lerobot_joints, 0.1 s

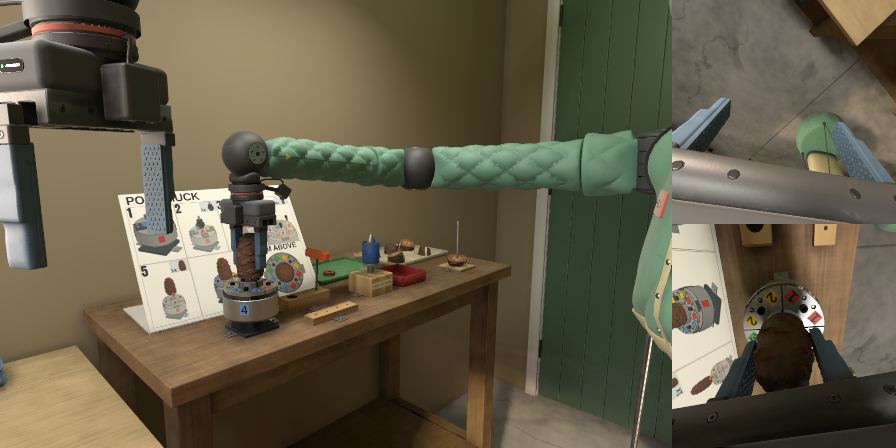R joints 88 19 -83 81 -93 95 -8, 874 42 140, 0 1 -100, -94 34 1, 54. L joints -23 122 20 100 118 -79 20, 705 567 294, 0 0 -100, 0 -100 0, 110. Torso joints 634. Base. Camera 447 827 350, 30 -94 -16, -95 -30 -1
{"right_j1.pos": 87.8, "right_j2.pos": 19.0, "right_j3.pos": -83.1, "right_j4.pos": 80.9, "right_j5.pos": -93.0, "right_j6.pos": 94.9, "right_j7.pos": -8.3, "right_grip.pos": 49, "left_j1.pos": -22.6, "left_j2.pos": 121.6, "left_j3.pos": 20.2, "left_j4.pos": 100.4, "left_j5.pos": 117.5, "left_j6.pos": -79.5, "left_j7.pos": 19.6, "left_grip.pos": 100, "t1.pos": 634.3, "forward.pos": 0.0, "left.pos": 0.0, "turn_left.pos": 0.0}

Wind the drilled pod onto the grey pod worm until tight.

{"right_j1.pos": 87.6, "right_j2.pos": 19.0, "right_j3.pos": -82.8, "right_j4.pos": 81.0, "right_j5.pos": -93.7, "right_j6.pos": 95.5, "right_j7.pos": 20.7, "right_grip.pos": 40, "left_j1.pos": -22.5, "left_j2.pos": 121.6, "left_j3.pos": 20.1, "left_j4.pos": 100.4, "left_j5.pos": 117.5, "left_j6.pos": -79.5, "left_j7.pos": 19.7, "left_grip.pos": 100, "t1.pos": 634.3, "forward.pos": 0.0, "left.pos": -0.1, "turn_left.pos": 0.0}
